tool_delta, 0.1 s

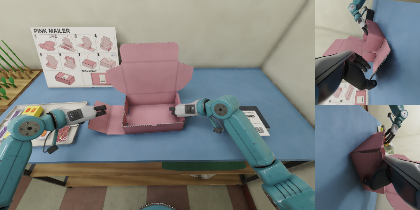R 103 478 366, -5 79 62, -100 -3 -5, 4, tips 12 42 122, 20 61 123, 4 62 124. L -257 445 323, 1 78 62, -92 25 -30, 38, tips 15 -19 124, 21 -72 125, 4 -73 125. Base. Head 0 50. Camera 503, 0 76 64, 100 0 0

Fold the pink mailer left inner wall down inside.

R505500506500500499496t506523489i500491497m500493497 L500492499500500500492t500496500i500505500m500505500 B500500500 E500500
